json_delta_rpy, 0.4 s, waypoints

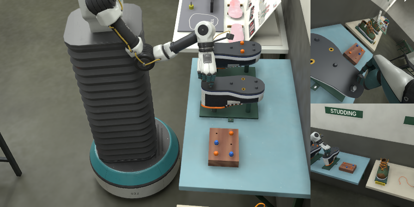R 429 -334 187, 0 0 -100, -2 -100 0, 2, tips 15 34 124, 16 57 126, 7 45 63, -10 42 56, -22 41 51. Base. Camera 264 -1600 1338, -4 71 -70, 100 -2 -8

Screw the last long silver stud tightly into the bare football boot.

{"arm": {"position": {"x": 0.6, "y": 0.1, "z": -1.1}, "rotation": {"roll": 0.1, "pitch": 0.0, "yaw": 9.9}, "grip": 0.10, "thumb": {"thumb_x": 0.0, "thumb_y": -5.7, "thumb_z": 0.1}, "index": {"index_x": -0.6, "index_y": 6.1, "index_z": 0.2}, "middle": {"middle_x": 0.0, "middle_y": 0.0, "middle_z": -0.2}, "ring": {"ring_x": -0.4, "ring_y": -0.5, "ring_z": 0.5}, "little": {"little_x": 0.6, "little_y": -0.8, "little_z": 0.6}}, "base": {"forward": -0.1, "left": -0.3, "turn_left": 0.0}}
